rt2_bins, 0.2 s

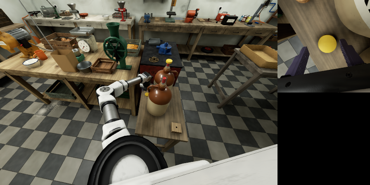R 825 -220 53, 16 -13 -98, -57 -82 2, 66. Base. Camera 246 -16 747, 64 -13 -76, -21 -98 0

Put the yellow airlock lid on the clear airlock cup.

0 127 126 118 128 128 128 103 128 128 128
